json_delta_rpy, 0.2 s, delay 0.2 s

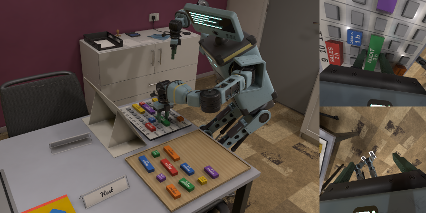R 335 -332 229, 0 1 -100, -35 -94 -1, 110. L 513 198 30, -1 0 -100, -91 -41 0, 40. Base. Camera 839 1611 945, -18 -85 -50, -98 19 4

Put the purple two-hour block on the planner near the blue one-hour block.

{"left": {"position": {"x": 0.0, "y": 0.1, "z": 10.4}, "grip": 0.41}}
